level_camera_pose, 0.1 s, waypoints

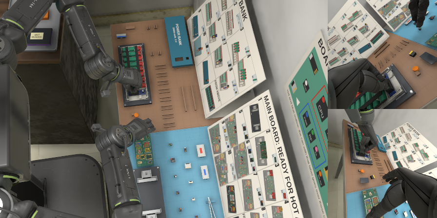R -76 1204 437, 0 100 1, 65 -1 76, 81, tips 13 -10 103, 18 89 104, 3 90 105, -10 90 102, -24 88 86. L -90 1247 616, 0 100 0, -99 0 -14, 0, tips 10 -35 105, 14 -41 105, 6 -37 58, -8 -34 52, -18 -33 47. Base. Camera 2140, 1 92 40, 100 -1 0
R481801359500600501565499576081t500500500i500500500m500500500r500500500l500500500 L478812404500600500401500486000t500500500i500500500m500500500r500500500l500500500 B500500500

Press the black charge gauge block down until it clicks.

R482801359500600500564500577081 L478810405501600500401501485000t503498500i499500501
